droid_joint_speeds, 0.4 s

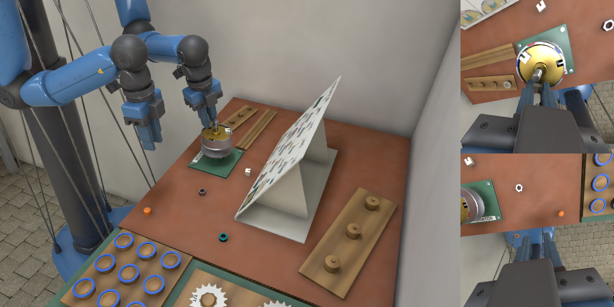R joints -7 -12 130 0 -113 11, 357 -179 175, 9 2 -100, -5 -100 -2, 24. L joints -35 7 100 -11 -106 -4, 427 20 127, 11 14 -98, -58 -80 -18, 16. Torso joints 840. Base. Camera 752 -804 704, -24 75 -62, 95 31 1

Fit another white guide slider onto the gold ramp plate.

[0.00, 0.00, 0.00, 0.00, 0.00, 0.00, 0.75, -0.08, 0.00, -0.05, -0.13, 0.04, 0.05, 1.00, 0.000, 0.000, 0.000, 0.000]
